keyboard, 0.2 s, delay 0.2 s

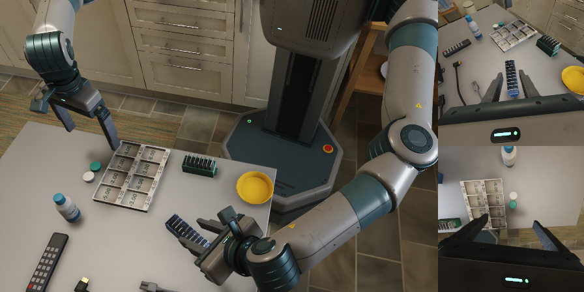R -323 682 525, 0 100 0, -90 0 43, 128. L -61 727 285, -54 69 48, 66 0 75, 46. Camera 797, -1 81 58, 100 1 0

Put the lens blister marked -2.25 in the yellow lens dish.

L> f1
